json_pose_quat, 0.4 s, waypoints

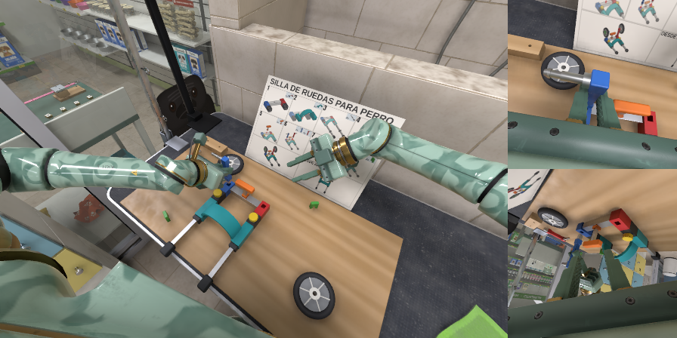R 510 61 155, -22 74 -63, -70 -57 -42, 34. L 477 258 113, 74 -20 -64, -25 -97 1, 13. Base. Head 22 50. Camera 134 29 599, 59 24 -77, 38 -93 0
{"right": {"position": [0.510, 0.061, 0.155], "rotation": [0.343, -0.850, 0.308, 0.256], "gripper": 0.034}, "left": {"position": [0.477, 0.258, 0.113], "rotation": [0.058, 0.898, -0.115, 0.421], "gripper": 0.013}, "base": [0.000, 0.000, 0.000], "head": [0.385, 0.876]}

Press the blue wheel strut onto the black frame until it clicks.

{"left": {"position": [0.477, 0.258, 0.103], "rotation": [0.057, 0.898, -0.115, 0.421], "gripper": 0.000}, "head": [0.382, 0.876]}
